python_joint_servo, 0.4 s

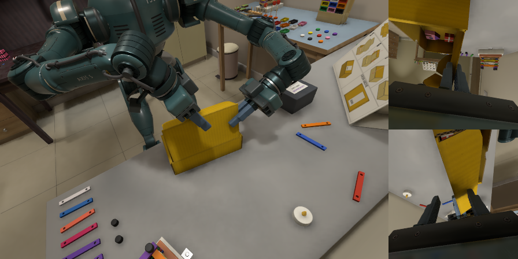R joints 87 16 -76 70 99 -78 -34, 551 24 890, 2 46 -89, -100 5 0, 58. L joints 62 38 -57 72 120 -71 -78, 555 113 835, 0 -87 -50, 99 -6 10, 6. Torso joints 252. Base. Camera 872 -85 1198, -67 18 -72, 40 91 -14
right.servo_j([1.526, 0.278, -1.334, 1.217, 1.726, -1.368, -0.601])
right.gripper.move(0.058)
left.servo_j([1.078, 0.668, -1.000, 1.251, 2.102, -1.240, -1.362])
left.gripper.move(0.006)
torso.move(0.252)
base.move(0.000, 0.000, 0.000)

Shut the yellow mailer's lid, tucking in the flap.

right.servo_j([1.607, 0.154, -1.396, 1.117, 1.688, -1.480, -0.553])
right.gripper.move(0.040)
left.servo_j([1.080, 0.706, -1.014, 1.259, 2.133, -1.229, -1.365])
left.gripper.move(0.050)
torso.move(0.254)
